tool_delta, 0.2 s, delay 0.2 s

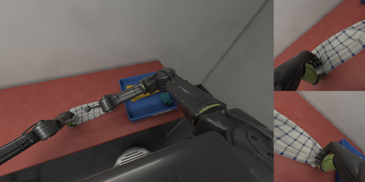R -187 586 323, 0 100 -1, -31 1 95, 0, tips 15 37 124, 21 49 125, 5 50 125, -13 47 121, -28 49 109. L -401 594 217, -1 100 1, 41 1 -91, 25, tips 14 -25 124, 21 -66 125, 4 -65 125, -13 -64 121, -28 -67 109. Base. Camera 608, 0 78 62, 100 0 0

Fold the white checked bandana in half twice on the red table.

R500500500t503520492i499489495m500495498l500501500 L499496505499500500488t500493500i500505500m500506500r500508500l500510500 B500500500
